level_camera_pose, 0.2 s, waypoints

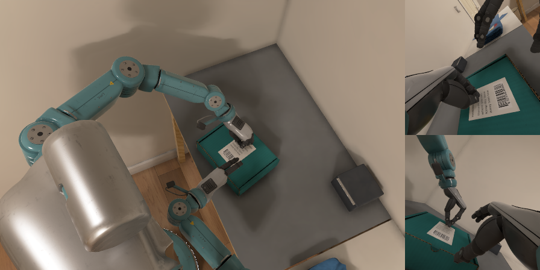R 76 1122 410, 45 71 54, 65 -67 34, 90, tips 15 -5 124, 21 100 125, 4 99 126. L 136 1164 524, 12 99 -7, -85 14 51, 0, tips 14 -44 123, 20 -51 126, 4 -49 125. Base. Camera 1254, 0 90 43, 100 0 0
R519780352545571554565433534090t500500500i500500500m500500500 L534791381512599493415514551000t500500500i500500500m500500500 B500500500

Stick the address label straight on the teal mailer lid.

R520780349539574554569437536089t500500501 L532791379511599492418514556000t503488495i499511496m500504498
